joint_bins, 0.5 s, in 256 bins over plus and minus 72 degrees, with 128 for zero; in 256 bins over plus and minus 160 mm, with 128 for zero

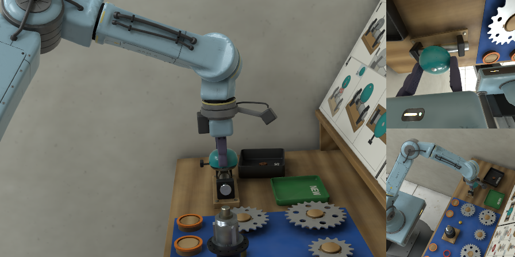R joints -78 49 -63 94 25 79 159, 464 352 83, 0 1 -100, 3 -100 -1, 55. Torso joints 437. Camera 440 -597 440, -3 96 -29, 100 0 -8

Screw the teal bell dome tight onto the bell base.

128 128 128 128 128 128 128 255 128
